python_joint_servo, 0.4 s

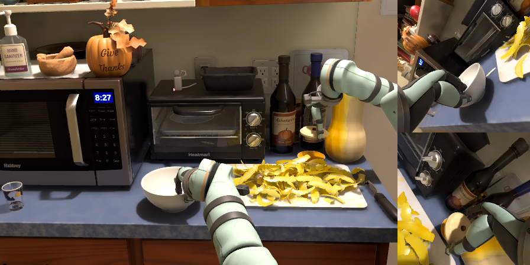R joints -51 73 95 127 128 -143 133, 259 -570 109, 0 0 -100, 23 -97 0, 70, tips 13 -1 104, 17 81 105, 3 82 105. L joints 106 5 -59 59 71 -46 32, 580 -290 58, 22 -39 -90, -44 78 -44, 1, tips 13 -36 104, 18 -49 105, 3 -50 106. Torso joints 134. Camera 461 574 541, 9 -93 -35, -100 -8 -4
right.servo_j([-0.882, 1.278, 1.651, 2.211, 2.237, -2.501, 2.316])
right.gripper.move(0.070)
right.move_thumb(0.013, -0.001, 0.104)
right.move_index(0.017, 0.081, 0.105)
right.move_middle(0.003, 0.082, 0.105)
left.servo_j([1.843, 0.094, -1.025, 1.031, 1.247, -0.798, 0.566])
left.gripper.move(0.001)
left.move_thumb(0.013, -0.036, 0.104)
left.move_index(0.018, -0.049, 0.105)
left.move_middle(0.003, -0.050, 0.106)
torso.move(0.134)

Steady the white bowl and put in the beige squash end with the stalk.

right.servo_j([-0.811, 1.494, 1.641, 2.217, 2.304, -2.446, 2.274])
right.gripper.move(0.055)
right.move_thumb(0.012, 0.006, 0.105)
right.move_index(0.017, 0.078, 0.106)
right.move_middle(0.003, 0.079, 0.105)
left.servo_j([1.841, 0.093, -1.026, 1.029, 1.247, -0.796, 0.564])
left.gripper.move(0.000)
left.move_thumb(0.013, -0.039, 0.103)
left.move_index(0.018, -0.047, 0.105)
left.move_middle(0.004, -0.047, 0.105)
